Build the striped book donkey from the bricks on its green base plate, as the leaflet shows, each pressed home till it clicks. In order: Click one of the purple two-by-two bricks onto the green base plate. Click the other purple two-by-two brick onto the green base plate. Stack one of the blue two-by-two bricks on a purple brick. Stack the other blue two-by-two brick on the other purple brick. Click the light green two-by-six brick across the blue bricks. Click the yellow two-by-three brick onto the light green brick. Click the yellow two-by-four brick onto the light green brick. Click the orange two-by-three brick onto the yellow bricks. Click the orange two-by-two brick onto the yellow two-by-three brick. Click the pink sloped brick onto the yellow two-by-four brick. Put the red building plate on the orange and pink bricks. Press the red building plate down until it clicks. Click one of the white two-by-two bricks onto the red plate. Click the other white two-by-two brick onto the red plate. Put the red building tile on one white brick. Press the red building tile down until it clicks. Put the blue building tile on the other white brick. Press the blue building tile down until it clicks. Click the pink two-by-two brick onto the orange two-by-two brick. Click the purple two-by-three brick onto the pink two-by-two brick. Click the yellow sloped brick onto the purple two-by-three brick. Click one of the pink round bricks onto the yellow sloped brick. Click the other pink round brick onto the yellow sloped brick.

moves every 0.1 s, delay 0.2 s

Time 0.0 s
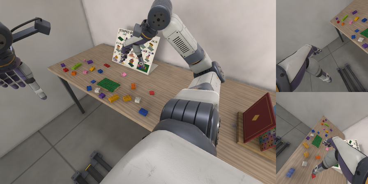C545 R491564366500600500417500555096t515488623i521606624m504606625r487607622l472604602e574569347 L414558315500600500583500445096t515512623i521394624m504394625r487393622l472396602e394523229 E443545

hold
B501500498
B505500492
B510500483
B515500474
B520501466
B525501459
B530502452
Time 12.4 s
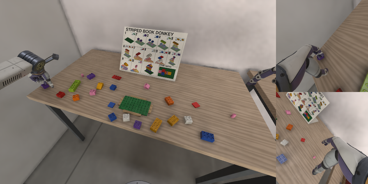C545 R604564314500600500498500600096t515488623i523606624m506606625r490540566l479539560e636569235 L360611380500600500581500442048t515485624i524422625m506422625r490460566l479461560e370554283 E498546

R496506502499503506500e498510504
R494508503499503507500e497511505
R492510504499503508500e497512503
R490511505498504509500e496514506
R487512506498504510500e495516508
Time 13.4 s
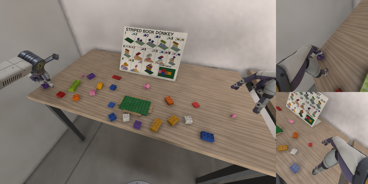C545 R591574319468595496508507599096t515488623i523606624m506606625r490540566l479539560e632583242 L360610380500600500581500442048t515485624i524422625m506422625r490460566l479461560e370554283 E498546

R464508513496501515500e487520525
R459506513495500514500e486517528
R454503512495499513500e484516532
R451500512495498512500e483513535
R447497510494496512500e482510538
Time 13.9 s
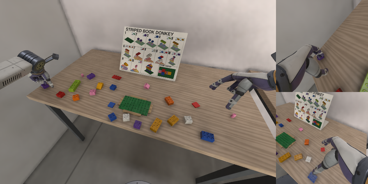C545 R570577325446583489506517598096t515488623i523606624m506606625r490540566l479539560e625592256 L360610380500600500581500442048t515485624i524422625m506422625r490460566l479461560e370554283 E498546

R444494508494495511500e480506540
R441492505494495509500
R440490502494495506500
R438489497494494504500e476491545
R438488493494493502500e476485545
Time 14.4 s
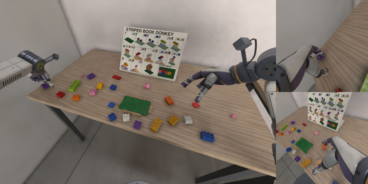C545 R543574328434572477496526596096t515488623i523606624m506606625r490540566l479539560e615594277 L360610380500600500581500442048t515485624i524422625m506422625r490460566l479461560e370554283 E498546

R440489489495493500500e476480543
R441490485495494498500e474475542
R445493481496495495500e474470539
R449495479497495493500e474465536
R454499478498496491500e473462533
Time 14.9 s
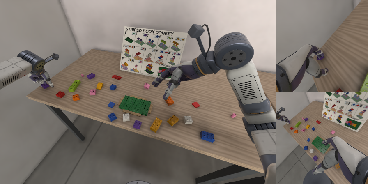C545 R512568322438569463485536592096t515488623i523606624m506606625r490540566l479539560e601583300 L360610380500600500581500442048t515485624i524422625m506422625r490460566l479461560e370554283 E498546

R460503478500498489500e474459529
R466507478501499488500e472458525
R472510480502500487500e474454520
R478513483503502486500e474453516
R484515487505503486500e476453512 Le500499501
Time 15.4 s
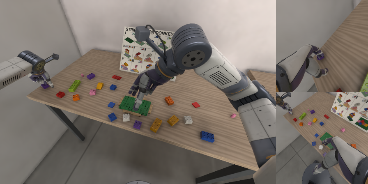C545 R491570311454579459488540591096t515488623i523606624m506606625r490540566l479539560e587561314 L360610380500600500581500442048t515485624i524422625m506422625r490460566l479461560e371554283 E498546

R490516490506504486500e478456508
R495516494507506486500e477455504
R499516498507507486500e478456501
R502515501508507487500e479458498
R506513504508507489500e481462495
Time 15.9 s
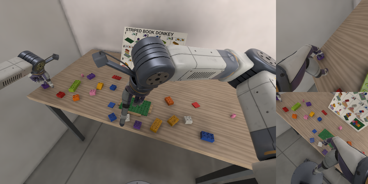C545 R485579306473592470505532595096t515488623i523606624m506606625r490540566l479539560e575537318 L360610380500600500581500442048t515485624i524422625m506422625r490460566l479461560e370554283 E498546

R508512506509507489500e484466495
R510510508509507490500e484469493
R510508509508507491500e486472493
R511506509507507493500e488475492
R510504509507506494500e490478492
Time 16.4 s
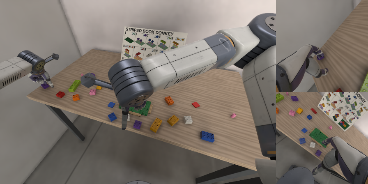C545 R490586310491599488523514596096t515488623i523606624m506606625r490540566l479539560e567520315 L360610380500600500581500442048t515485624i524422625m506422625r490460566l479461560e371554283 E498546

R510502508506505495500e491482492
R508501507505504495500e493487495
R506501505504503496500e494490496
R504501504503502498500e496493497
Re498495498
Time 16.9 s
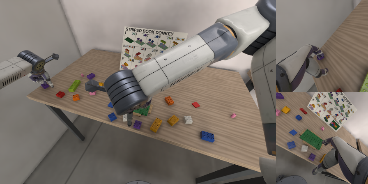C545 R495588314499600498532502595096t515488623i523606624m506606625r490540566l479539560e563512312 L360610380500600500581500442048t515485624i524422625m506422625r490460566l479461560e370554283 E498546

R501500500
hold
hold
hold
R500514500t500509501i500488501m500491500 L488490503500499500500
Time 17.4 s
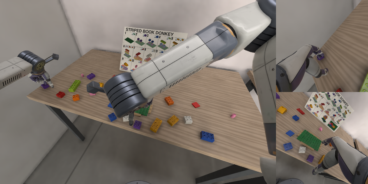C545 R496588315500600500533500594096t515488623i523606624m506606625r490540566l479539560e562511312 L360611380500600500581500442048t515485624i524422625m506422625r490460566l479461560e370554283 E498546

R500529500500500499500t500512501i500485501m500488500 L476483506
R500540500t500514501i501487500m500488500 L476494506
R500543501t500512500i501489500m500488500 L484511504
R500538500t500513500i500488500m500488500 L493514502
R501529500t500512500i500494500m500488500e490516506
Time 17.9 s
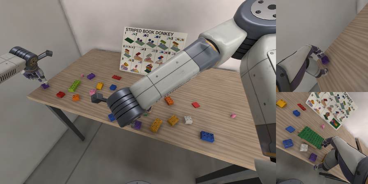C545 R496604315501600500533500594067t515505624i524586625m506589625r490540566l479539560e558519316 L351610382500600499582499442048t515485624i524422625m506422625r490460566l479461560e372554284 E498546

R501516499t500504500i500495500m500495500 L500500500
R500505500t500503500i500497500m500495500
Rt500501500i500498500m500499500
R500500500t501512499i499494500m500493499r500500498l500500498
Rt500503500i500498500m500498500r500500499l500500499
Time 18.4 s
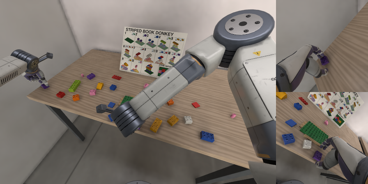C545 R496610315501600500533500594050t515514624i524579625m506580625r490540566l479539560e555524318 L351610382500600500582500442048t515485624i524422625m506422625r490460566l479461560e372554285 E498546

Rt501512498i500494499m500493498r500500498l500501498
Rt499496500i500503500m501502500r500500501l500500501
Ri500503500 L495500501
L487500504501501500500
L486501505501502500500
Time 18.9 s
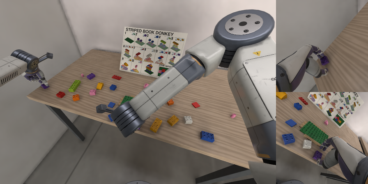C545 R496610315501600500533500594045t515517624i523577625m507578625r491540566l479539560e555524318 L349610383500600500582500442048t515485624i524422625m506422625r490460566l479461560e372554285 E498546

L492501503
L498500501
hold
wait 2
L500504500t500495500i500505500m500504500
L500509500
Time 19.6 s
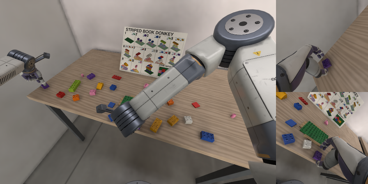C545 R496610315501600500533500594047t515516624i524578625m507578625r491540566l479539560e555524318 L346610384500600500581500441048t515485624i524422625m506422625r490460566l479461560e373555286 E498546

L500513500t500495500m500504500
L500513500t500496500i500504500m500504500
L500509500t500497500i500504500m501504500
Lt500497500i500504500m501504500
Lt500497500i500504500m500504500
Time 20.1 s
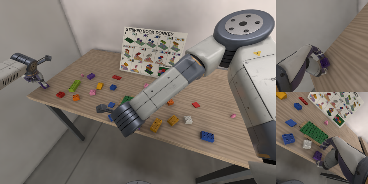C545 R496610315501600500533500594047t515516624i524578625m507578625r491540566l479539560e555524318 L346616384500600500581500441034t515478624i524429625m506428625r490460566l479461560e373557286 E498546

Lt500497500i500504500m500504500
Lt500496500i500504500m500504500
L501498500t499500500i501500500m500499500
L506487499t501488498i499505499m500504499r500500498l500500498
L515475497500499500500t502477493i498510497m499510496r500500497l501500497e495487495
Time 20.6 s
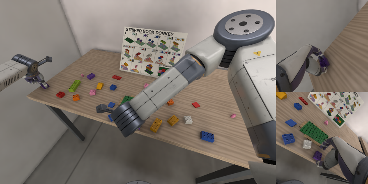C545 R496610315501600500533500594047t515516624i524578625m507578625r491540566l479539560e555524318 L347616384500600500581500441029t515477625i524432626m507432625r490460566l479461560e373557286 E498546

L533472492500497500500t503470489i498515495m499515494e494485492
L549478487499496500500r500500497l501499497e494488492
L559483485499496500500t503471490i498517495m499516494r500500497e497491496
L562489484499496500500r500500497l500500498e501495502
L563492485499496500500t503471489r500500497l500500498e504495505
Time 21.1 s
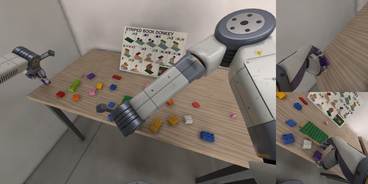C545 R496610315501600500533500594047t515516624i524578625m507578625r491540566l479539560e555524318 L362605380500600501583500444026t515473624i524433625m506432625r490460562l479460556e370551283 E498546

L565493484499496500500
L564493484500496499500t503470489m500514495r500499497l500499498
L564495484500496499500
L564497485499496499500e519497523
L565497485499496500500r499499498l500499498e523497526
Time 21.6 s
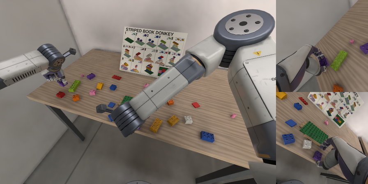C545 R496610315501600500533500594047t515516624i524578625m507578625r491540566l479539560e555524318 L394600371500600501587501451026t515474624i523433625m506433625r491459558l479460553e374550288 E498546

L566498484499496500500e526498527
L565499484499497499500e530498528
L566499484499497499500e535487529
L566500484499496500500e542471529
L566501484499496500500e547463527
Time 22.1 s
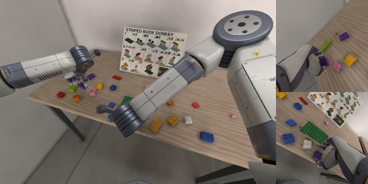C545 R496610315501600500533500594047t515516624i524578625m507578625r491540566l479539560e555524318 L427599363500600501590500456025t515474624i523433625m506433625r490458556l478458551e388547301 E498546

L565502484499496500500e553462524
L563503484499496499500e557463519
L561505485500496499500e560471516
L559508485500496500500e557487514
L553511486499496500500
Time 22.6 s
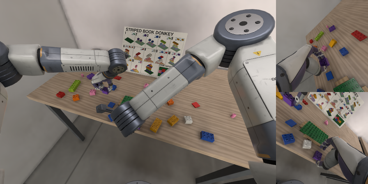C545 R496610315501600500533500594047t515516624i524578625m507578625r491540566l479539560e555524318 L461600355500600500593500463025t515474624i523433625m506433625r490458556l478458551e416529312 E498546

L538517490499497500500
L521521495
L508518499
L502512500500500499500
L500508500
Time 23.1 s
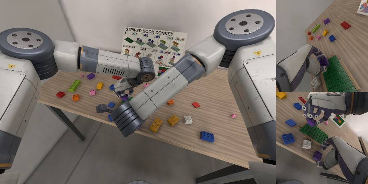C545 R496610315501600500533500594047t515516624i524578625m507578625r491540566l479539560e555524318 L481608349499600500595501468025t515474624i523433625m506433625r490458556l478458551e432533317 E498546

L500506500
L500504500
L500502500
hold
hold
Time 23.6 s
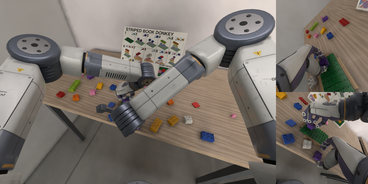C545 R496610315501600500533500594047t515516624i524578625m507578625r491540566l479539560e555524318 L481611349500600500595500468025t515474624i523433625m506433625r490458556l478458551e432535317 E498546

L501501500t502471489m500515494r500499500
L502502499501500501500
L502503499
L501503500
L500504500
L500505500
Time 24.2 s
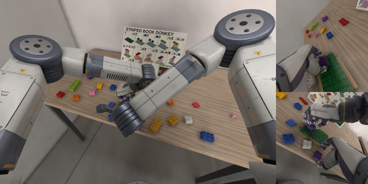C545 R496610315501600500533500594047t515516624i524578625m507578625r491540566l479539560e555524318 L482612349499600501595501468025t515474624i523433625m507433625r490458556l478458551e433536318 E498546

L500507500
L500509500
L500511500499501500500
L500512500
L500511500
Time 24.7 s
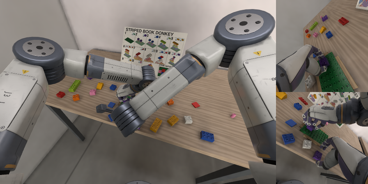C545 R496610315501600500533500594047t515516624i524578625m507578625r491540566l479539560e555524318 L482614350499600501595501468025t515474624i523433625m507433625r490457556l478458551e434538318 E498546

hold
R500501502 L500511500499500500500
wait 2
R501505501t500505500i500495500m500496500 L500505500t501484496i499508498m500507498
R502510501 L500501500500500500500t501500500i500501500m500501500
R502514501t500505500i500495500m500496500 L500501500t500502500i500498500m500498500e501495499
